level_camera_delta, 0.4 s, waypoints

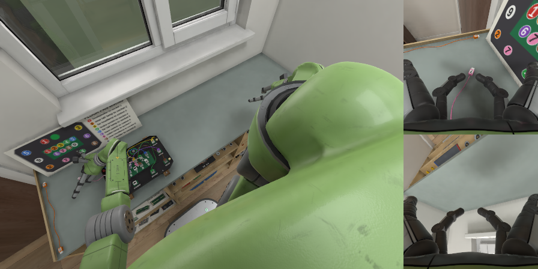R 323 579 538, -7 87 49, -99 0 -14, 126, tips 18 -98 131, 18 104 128, -18 21 146, -18 -22 147. L -552 728 202, -83 50 -26, -29 1 96, 126, tips 18 102 129, 18 -104 128, -18 -18 147, -18 18 146. Base. Camera 788, 0 87 49, 100 0 0

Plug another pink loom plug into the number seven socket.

R500500500500500500500t500500500i500500500m500500501r500500500 L500507500501501500500t500500500m500500500r500500500 B500500500
